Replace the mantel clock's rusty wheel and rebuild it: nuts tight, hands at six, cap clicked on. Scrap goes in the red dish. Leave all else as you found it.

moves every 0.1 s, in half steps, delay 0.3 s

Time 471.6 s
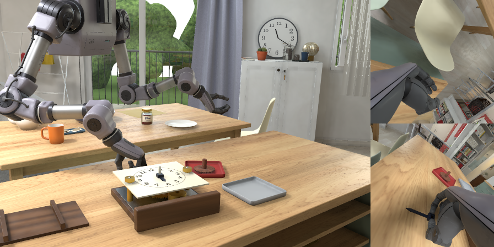C513 R460612531500600500597500523003t515532608i522557609m505543569r489540561l473538556e360558550 L551575673597496526496400499016t515469624i522438625m505437625r488437621l468436609e437570695

R519442464501502498500m500500497r500501497l500501498
R530434441
R538436424
R542442417t502512495m500501498r500501499l500501498
R545446414501500498500
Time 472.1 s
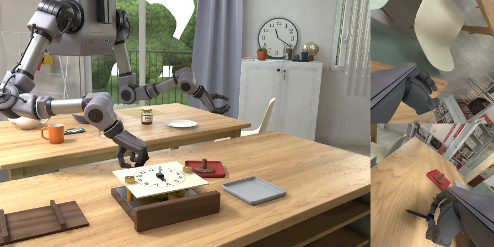C513 R463601525500600500598500522003t515532608i522557609m505544565r488541557l473538553e362553539 L551575673597496526496400499016t515469624i522438625m505437625r488437621l468436609e437570695

R546450412
R545454410
R547460409
R547466411499500497500
R545474416
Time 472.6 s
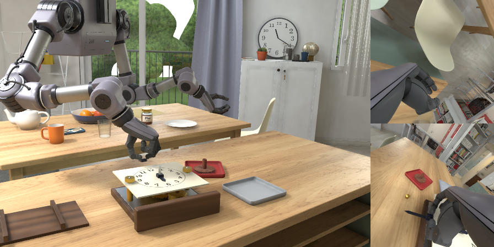C513 R475588502501600501598499522003t514532608i522557610m505545563r488542556l472539551e376545526 L551575673597496526496400499016t515469624i522438625m505437625r488437621l468436609e437570695

R538484424
R526500450
R514512473
R503514492
R501508498
